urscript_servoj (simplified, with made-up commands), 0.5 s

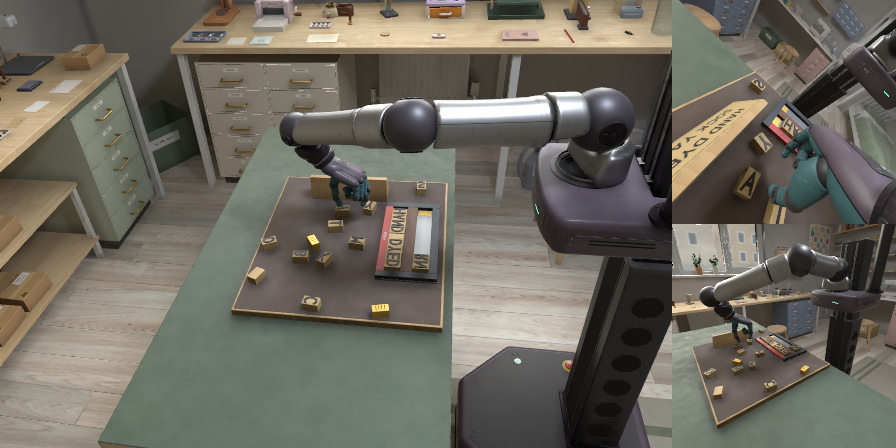R joints -15 85 -61 54 47 101 141, 557 -112 78, -1 4 -100, -100 -9 1, 27, tips 15 18 124, 15 75 125, 7 44 74, -10 40 66, -21 39 60. Torso joints 778. Base. Camera 336 1000 901, 18 -77 -62, -98 -18 -7
servoj([-0.2603, 1.4899, -1.0729, 0.9493, 0.8245, 1.7601, 2.4678])
rq_move(184)
set_thumb([0.015, 0.018, 0.124])
set_index([0.015, 0.075, 0.125])
set_middle([0.007, 0.044, 0.074])
set_ring([-0.010, 0.040, 0.066])
set_little([-0.021, 0.039, 0.060])
set_torso([0.778])
set_base([0.000, 0.000, 0.0000])

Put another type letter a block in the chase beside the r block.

servoj([-0.1514, 1.5498, -1.0735, 0.7372, 0.8136, 1.7949, 2.5368])
rq_move(183)
set_ring([-0.010, 0.040, 0.065])
